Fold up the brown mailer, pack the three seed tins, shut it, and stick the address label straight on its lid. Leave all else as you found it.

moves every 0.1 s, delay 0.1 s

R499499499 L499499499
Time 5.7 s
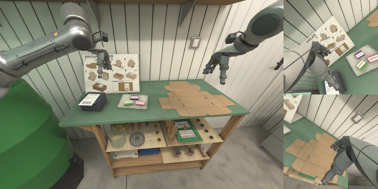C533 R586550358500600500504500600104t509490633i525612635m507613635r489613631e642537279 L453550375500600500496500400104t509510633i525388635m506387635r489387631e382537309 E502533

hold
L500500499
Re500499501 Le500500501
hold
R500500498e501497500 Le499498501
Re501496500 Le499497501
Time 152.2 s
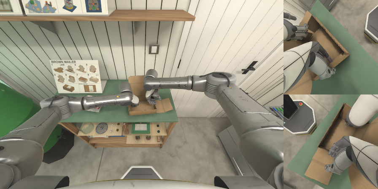C548 R532656366569573499427569497034t514525634i524575634m507576635r489575631e587578326 L478669364456588519410457491009t516466632i517430634m507451568r489454560e403600312 E500548

Lt502468486
Rr499507501 Lt502468486
Ri502507501 Lt502468486
R502497498 Lt502468486i507537481
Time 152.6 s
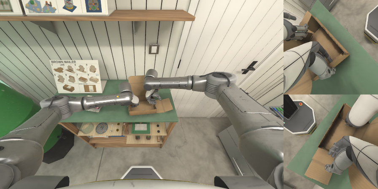C548 R532656366569573499427569497035t514525634i524576635m507576635r489576631e587578326 L478669364456588519410457491009t516466632i517430634m507451568r489454560e403600312 E500548

R502489497499501499500r499507502 Lt502468486
R499486498501506502500r499502501 Lt502469487i507538481
R493487499504512506500i500498500r500496499 Lt501469487
R491492500505515508500i499494499r501495499 Lt501469487
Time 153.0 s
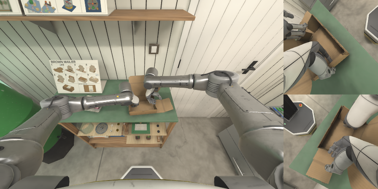C548 R531651365567574496426567503038t514525634i526583636m507576635r488582633e589576325 L478669364456588519410457491008t516465632i517430634m507451568r489454560e403600311 E500548

R491497500504516508500r501496499 Lt501469487
R491499501505516508500 Lt501469487
R491499501505515509500 Lt501469487
R491499500505515509500i500499500 Lt501469487
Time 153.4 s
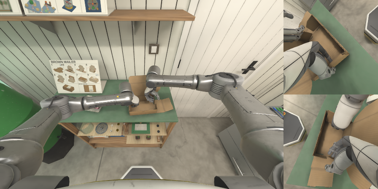C548 R526650366555583487422556526035t514525634i525577635m507576635r489577631e593579323 L478669364456588519410457491008t516465632i517430634m507451568r489454560e403600311 E500548

R491499500505516509500 Lt501469488
R492499500505516508500 Lt501469488
R491499500505515508500 Lt501470487
R491500500505515509500 Lt501470487
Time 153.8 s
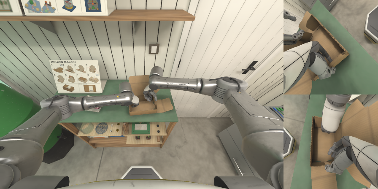C548 R521650366540590482424543549035t514525634i525576635m507576635r489577631e597583320 L478669364456588519410457491008t516465632i517430634m507451568r489454560e403600311 E500548

R491500500506515509500 Lt501470487i507538480
R491500499506515509500 Lt500470487
R492500499505516508500 Lt500470487
R491499499505516508500 Lt500470487
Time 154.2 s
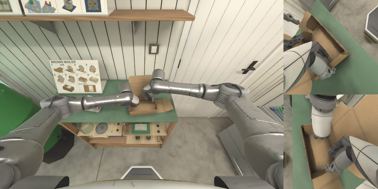C548 R516651366523596482433529569035t514525634i525576635m507576635r489577631e601590316 L478669364456588519410457491008t516465632i517430634m507451568r489454560e403600311 E500548

R491500499505515509500 Lt500470487
R491500499505515509500e502516491 Lt500470487
R491500499505516508500 Lt500470488i507539480
R490501499505515508500 Lt500470488
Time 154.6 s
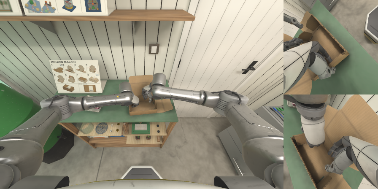C548 R512651367506599486450515585035t514525634i525576635m507576635r489577631e602597312 L478669364456588519410457490008t516465632i517430634m507451568r489454560e403600311 E500548

R491502498505515508500 Lt500470488
R492513498505514508500 Lt500470488
R493527499504511506500 Lt500470488
R496537499503507504500 Lt500470488
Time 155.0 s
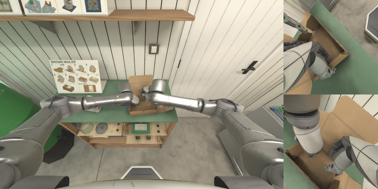C548 R507655367491599493468504595035t514525634i525576635m507576635r489577631e599609305 L478669364456588519410457490008t516465632i517430634m507451568r489454560e403600312 E500548

R498540498 Lt500470488
R500534498 Lt500470488
R501523499e495507496 Lt500470488
R501516499 Lt499470488
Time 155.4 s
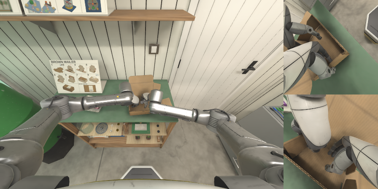C548 R506670367489599495472502596035t514525634i525576635m507576635r489577631e596616300 L478669364456588519410457490008t516465632i517430634m507451568r489454560e403600312 E500548

R501514499 Lt499471488
R500513499 Lt499470488
R501515498 Lt499471488
R501516498t500501500m500502502 Lt499471488
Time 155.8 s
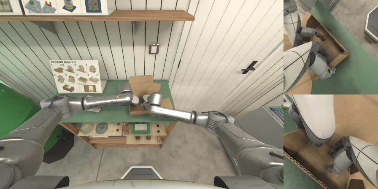C548 R506674368489599496472501596034t514524634i525576635m507574634r489577631e595618300 L478669364456588519410457490008t516464632i517430634m507451568r489454560e403600312 E500548

Rt500500501m500504502 L500501500t499471488
Rt500506500i499497500m500502502 Lt499471488
R502516497t501512498i499494499m500500501 Lt499471488
Rt501515497i499492499m500499501 Lt499471488i507539479
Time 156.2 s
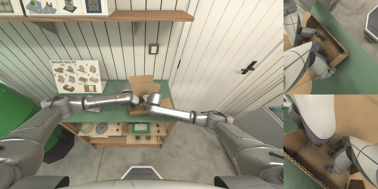C548 R506674369489599496472501596034t514524634i525575635m507574633r489576631e595618301 L478669365456588519410457490008t516465632i517430634m507451568r489454560e403601313 E500548

Rt501513498i500494499 L499501500500500502500t499471488
Rt501510498i500501500m500499501 L499500500500500501500t499471488
Rt500507499i500504500 L498500499500499500500t499471488
Rt500505500m500500502 L498500499500499500500t499471488
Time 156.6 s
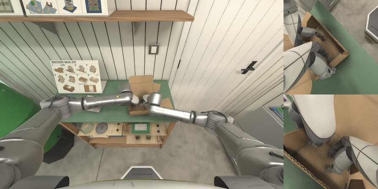C548 R506674368489599496472501596031t514525634i524570634m507575633r489577631e595618301 L478669365457588520410459490008t516464632i517431634m507451568r489454560e402601312 E500548

Ri500502501 L497500499500499499500t499469488i507541479
Rt500507499 L496500498500499498500t499470488
Rt501507499 L496500498500500498500t499470487i507541478
Rt500506500 L496500498500500498500t498472488
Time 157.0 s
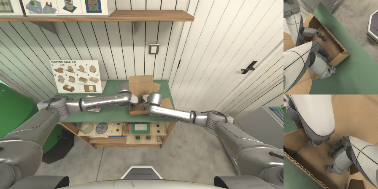C548 R506674368489599496472501596032t514525634i524573635m507574633r489576631e595618301 L478669365462590520408463489006t517462632i517430634m507451568r489454560e399601310 E500548

Rt500505500i500501500 L496500498500499497500t499471488i508542477
Rt500504500i500502500m500501502 L495499498501499497500t498472488
Rt500503500 L495499498501499497500t498472488i508543477
Rm500502502 L495500498500499496500t498473488
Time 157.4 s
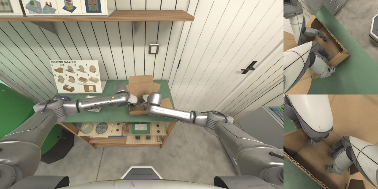C548 R506674368489599496472501596033t514525634i524574635m507574633r489576631e595618301 L477669364467592521406468488004t517461632i517430634m507451568r489454560e396602308 E500548

L495499498500499496500t497473488
L494499498500499497500t497474488i508544476
L495499498501499498500t497475489
L495499498501499498500t497475489
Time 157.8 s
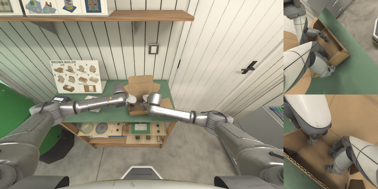C548 R505674368489599496472501596033t514524634i524574635m507574633r489576631e595618301 L477669364472594521404474487003t517459632i517430634m507451568r489454560e394603305 E500548

L495499498500500498500t497475489
L495499499500500498500t497476489
Lt497476489i508545475
Lt496477489
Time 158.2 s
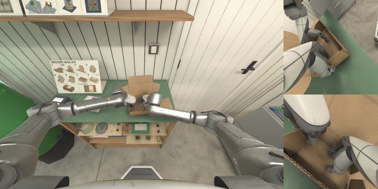C548 R505674368489599495471501596033t514524634i524574635m507574633r489576631e595618301 L476669364475595521403478487003t517459632i517430634m507451568r489454560e392603304 E500548

Lt496477489
Lt496477489
Lt496479491i507541479
L497499499t498490497i503520494
L498499499t500501500i500499500
L500499500
L501499500i500501499
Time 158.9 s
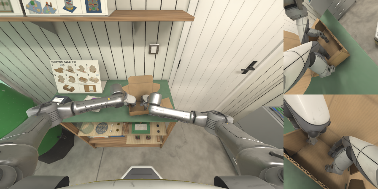C548 R506674368489599496471501596033t514524634i524574635m507574633r489576631e595618301 L477668364475595521403478487006t517461632i517425635m507451568r489454560e393603305 E500548

L502499501t500500499i500502499
Rt500504500 L503499501t500501500i501501500
L502496501499499499500t499507500i500497500m500500502r500501502
L501492501497499497500t497516501i500491500m500501506r500501505
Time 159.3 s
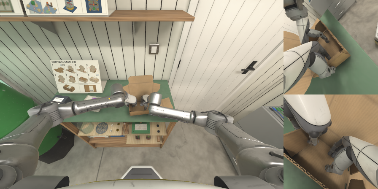C548 R506674368489599496471501596033t514524634i524574635m507574633r489576631e595618301 L478668364476595520403478486011t516465632i517423635m507451568r489454561e393603305 E500548

L500489501496499496500t497521501i500487500m500500506r500501506
L499488501495499495500t498513502i500489500m500500506r500501506
L499488500494499495500m500501506r500501505
L499487500494499495500t500500501i499498500r500501504
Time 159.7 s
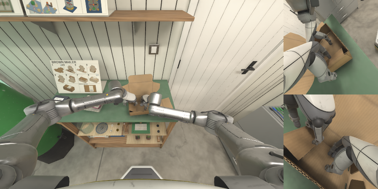C548 R506674368489599496471501596033t514524634i524574635m507574633r489576631e595618301 L478663364482597513402484486037t513483634i517408635m507452577r489456569e391600306 E500548

L500486499493499495500t500499500i499501500m500501503
L500484498492499494500i500502500
L500486497493499494500i500503500r500500501
L500488498494500495500i500503500
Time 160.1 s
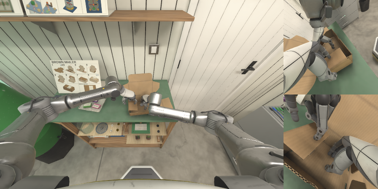C548 R506674368489599496471501596033t514524634i524574635m507574633r489576631e595618301 L478656362491599503401491486035t513482634i516409635m507453580r489456571e389596306 E500548

L500493499495500497500i500503500
hold
Li500502500
hold
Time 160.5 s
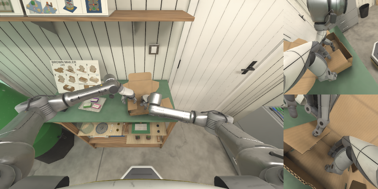C548 R506674368489599496471501596033t514524634i524574635m507574633r489576631e595618301 L478654362493600499401493486033t513482634i516413635m507453580r489456571e389595307 E500548

hold
hold
Li501501500
L500501501
Li501500501
L500501501
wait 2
Li499500500m498506501r500505501
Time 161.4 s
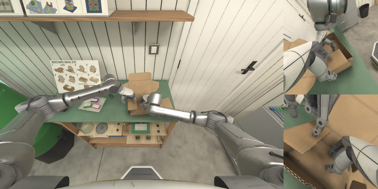C548 R506674368489599496471501596033t514524634i524574635m507574633r489576631e595618301 L478654362493600499401493486033t513482634i517413636m507453580r489456571e389595307 E500548

Lm498501506r499500507
Lm498497510r498498510
Lm500496511r498497510
Lm500495510r499496510
